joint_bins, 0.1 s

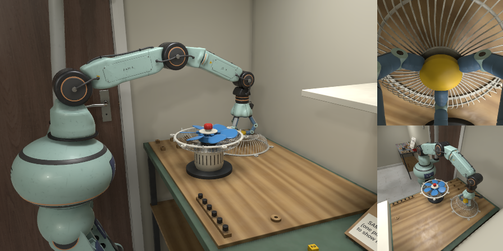R joints -7 66 44 2 65 93, 670 93 70, -2 4 -100, 5 -100 -4, 42, tips 0 -29 134, 25 16 132, -24 16 132. Torso joints 307. Base. Camera 18 -1115 494, 31 91 -27, 94 -33 -3

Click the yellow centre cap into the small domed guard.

128 128 128 128 128 128 49 128 124 130 134 131 132 122 131 132 128 128 128 128
